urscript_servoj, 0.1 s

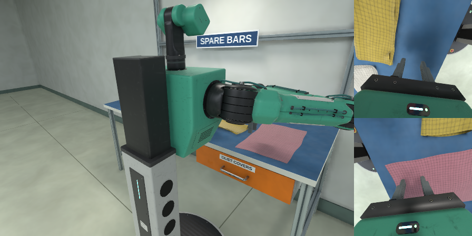R joints 77 43 -83 123 81 -93 -11, 462 -149 882, -1 0 -100, 100 -1 -1, 42. L joints 75 42 -81 123 80 -95 -11, 458 143 879, -2 0 -100, -100 1 2, 42. Torso joints 581. Base. Camera -491 -521 1332, 67 65 -36, 69 -73 -5
servoj([1.3421, 0.7530, -1.4519, 2.1401, 1.4167, -1.6300, -0.1837]) # right
rq_move(158) # right
servoj([1.3066, 0.7270, -1.4212, 2.1398, 1.4040, -1.6536, -0.1855]) # left
rq_move(158) # left
set_torso([0.581])
set_base([0.000, 0.000, 0.0000])

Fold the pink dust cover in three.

servoj([1.3423, 0.7498, -1.4519, 2.1390, 1.4168, -1.6306, -0.1821]) # right
servoj([1.3060, 0.7298, -1.4213, 2.1401, 1.4035, -1.6527, -0.1879]) # left
set_base([-0.001, -0.054, 0.0002])
